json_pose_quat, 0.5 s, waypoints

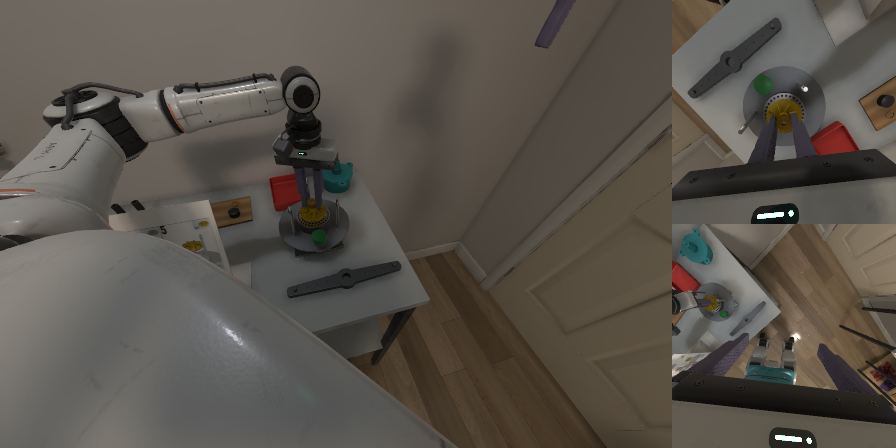R 439 -31 1335, 0 0 -100, 0 -100 0, 128. L 450 341 973, 0 0 -100, -41 91 0, 25. Base. Head 35 48. Camera 134 45 1364, 55 38 -74, 57 -82 0
{"right": {"position": [0.439, -0.031, 1.335], "rotation": [0.000, -1.000, 0.000, 0.000], "gripper": 0.128}, "left": {"position": [0.450, 0.341, 0.973], "rotation": [0.001, 0.208, -0.978, 0.002], "gripper": 0.025}, "base": [0.000, 0.000, 0.000], "head": [0.610, 0.838]}

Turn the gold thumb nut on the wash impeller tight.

{"left": {"position": [0.451, 0.342, 0.972], "rotation": [-0.001, -0.027, -1.000, 0.001], "gripper": 0.038}, "head": [0.609, 0.837]}
